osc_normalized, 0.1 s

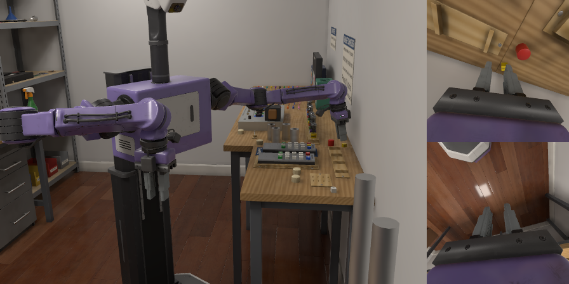R 373 -307 141, 0 0 -100, 92 38 0, 28. L 361 740 52, 13 12 -98, -71 71 -1, 27. Base. Camera 1199 -961 589, -66 70 -29, 73 68 -3

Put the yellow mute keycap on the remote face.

[0.000, 0.000, 0.000, 0.000, 0.000, 0.000, 0.41, -0.002, 0.014, -0.016, 0.000, 0.000, 0.000, 0.42, 0.000, 0.000, 0.000]
